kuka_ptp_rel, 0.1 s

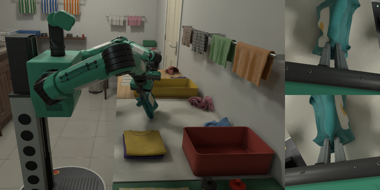R joints 123 33 -117 120 -75 43 11, 501 -22 142, 16 44 -88, 93 -36 -1, 9. L joints 108 40 -105 102 -54 68 -58, 548 91 141, -17 -44 -88, -93 37 -1, 9. Torso joints 505. Base. Camera 372 -1257 610, 9 93 -34, 100 -9 3

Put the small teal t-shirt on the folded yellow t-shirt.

R: PTP_REL {A1 0.68, A2 0.31, A3 0.88, A4 -0.98, A5 2.03, A6 1.37, A7 -1.58}
R: GRIP(6.1)
L: PTP_REL {A1 0.65, A2 -0.58, A3 0.75, A4 -1.27, A5 0.81, A6 1.31, A7 -0.02}
L: GRIP(5.8)
